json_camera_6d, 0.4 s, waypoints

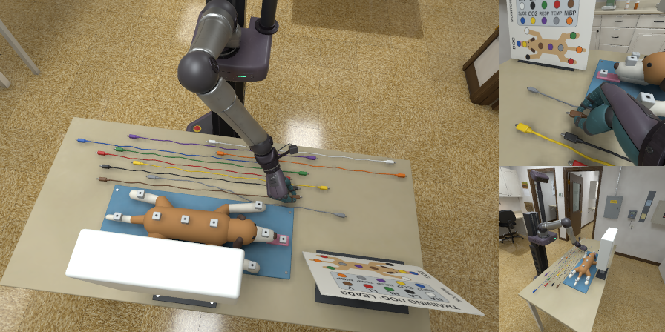R 158 109 1125, 57 41 71, -9 89 -44, 0, tips 15 36 124, 16 58 125, 7 44 65, -10 41 57, -22 41 52. Base. Camera 1079, 5 -44 -90
{"arm": {"position": [0.158, 0.109, 1.125], "rotation": [0.818, -0.185, -0.545, -0.091, 0.893, -0.440], "gripper": 0.000, "thumb": [0.015, 0.036, 0.124], "index": [0.016, 0.058, 0.125], "middle": [0.007, 0.044, 0.065], "ring": [-0.010, 0.041, 0.057], "little": [-0.022, 0.041, 0.052]}, "base": [0.000, 0.000, 0.000]}

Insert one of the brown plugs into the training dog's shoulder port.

{"arm": {"position": [0.133, 0.054, 1.046], "rotation": [0.885, -0.193, -0.423, -0.042, 0.872, -0.487], "gripper": 0.000, "thumb": [0.016, 0.044, 0.122], "index": [0.017, 0.050, 0.123], "middle": [0.007, 0.045, 0.064], "ring": [-0.011, 0.043, 0.057], "little": [-0.021, 0.041, 0.051]}, "base": [0.000, 0.000, 0.000]}
